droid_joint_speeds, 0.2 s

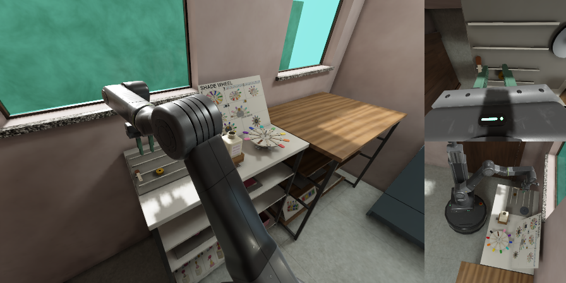R joints -88 47 40 6 98 9, 127 625 89, -10 -8 -99, 98 -19 -8, 31. Torso joints 195. Base. Head 42 34. Camera -105 62 496, 62 56 -55, 67 -74 0

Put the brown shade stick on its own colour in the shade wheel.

[-0.32, 0.17, 0.00, -0.02, 0.12, 0.52, 0.72, 0.000, 0.000, 0.000, 0.00, 0.00, 0.00]
